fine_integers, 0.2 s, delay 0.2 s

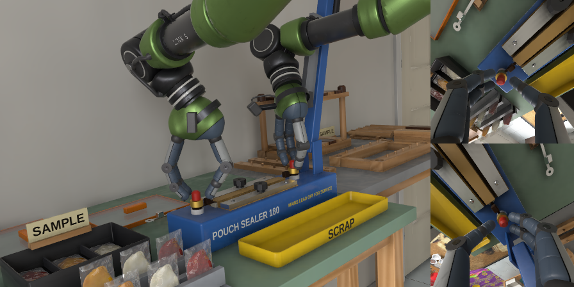R 460 -122 96, 5 -7 -100, 88 -46 8, 23, tips 0 -20 145, 12 19 147, -12 20 147. L 460 130 95, 6 5 -100, -76 -65 -8, 24, tips 0 21 146, 12 -20 147, -12 -19 147. Base. Camera -113 570 292, 75 -64 -17, -66 -75 -9
46035,-12210,9581,26163,15786,139,2263,0,-2032,14520,1151,1920,14691,-1152,1960,14675,45982,12998,9512,-27856,12892,-433,2369,0,2116,14552,1152,-1981,14661,-1151,-1945,14684,0,0,0

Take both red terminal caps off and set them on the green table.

45974,-12042,9540,26148,15804,148,2328,0,-2074,14531,1152,1966,14704,-1152,1926,14621,45859,13110,9562,-27843,12911,-437,2376,0,2144,14559,1152,-1954,14661,-1152,-1983,14694,-7,13,0
